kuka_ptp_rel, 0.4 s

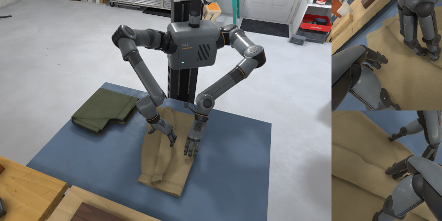R joints -66 146 50 91 146 -46 -54, 548 -288 842, -11 -17 -98, 41 89 -21, 96, tips 17 -13 122, 29 104 124, 6 107 125, -18 107 121. L joints 95 24 -100 84 61 -41 67, 620 -153 830, 2 -1 -100, -84 55 -2, 96, tips 17 13 122, 29 -106 123, 6 -107 125, -18 -107 121. Torso joints 546. Base. Camera 1241 -412 1701, -70 15 -70, 20 98 0

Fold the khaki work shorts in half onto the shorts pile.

R: PTP_REL {A1 0.05, A2 -0.02, A3 -0.03, A4 0.06, A5 -0.02, A6 0.02, A7 0.03}
L: PTP_REL {A1 -0.64, A2 -0.25, A3 -0.23, A4 -0.17, A5 -0.96, A6 0.23, A7 0.53}
